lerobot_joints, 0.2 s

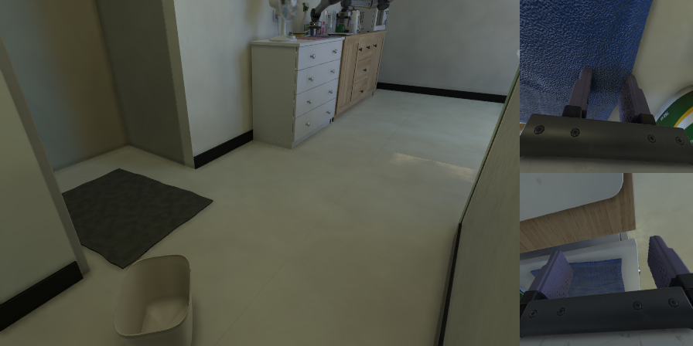R joints 59 3 -74 72 56 -92 -45, 531 62 892, 0 0 -100, -94 -34 0, 94. L joints 62 29 -81 51 73 -72 -47, 640 297 815, 0 0 -100, 94 35 0, 35. Torso joints 398. Base. Camera -1560 2279 966, 75 -47 -47, -54 -84 -1
{"right_j1.pos": 58.8, "right_j2.pos": 2.6, "right_j3.pos": -74.0, "right_j4.pos": 72.3, "right_j5.pos": 56.0, "right_j6.pos": -92.3, "right_j7.pos": -45.2, "right_grip.pos": 100, "left_j1.pos": 62.3, "left_j2.pos": 28.6, "left_j3.pos": -80.8, "left_j4.pos": 50.7, "left_j5.pos": 73.5, "left_j6.pos": -71.6, "left_j7.pos": -46.8, "left_grip.pos": 37, "t1.pos": 397.6, "forward.pos": 0.0, "left.pos": 0.0, "turn_left.pos": 0.0}

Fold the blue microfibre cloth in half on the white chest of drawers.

{"right_j1.pos": 58.7, "right_j2.pos": 2.7, "right_j3.pos": -74.0, "right_j4.pos": 72.6, "right_j5.pos": 56.0, "right_j6.pos": -92.4, "right_j7.pos": -45.1, "right_grip.pos": 100, "left_j1.pos": 61.7, "left_j2.pos": 29.9, "left_j3.pos": -80.8, "left_j4.pos": 53.4, "left_j5.pos": 73.0, "left_j6.pos": -71.1, "left_j7.pos": -45.3, "left_grip.pos": 30, "t1.pos": 397.3, "forward.pos": 0.0, "left.pos": 0.1, "turn_left.pos": 0.0}
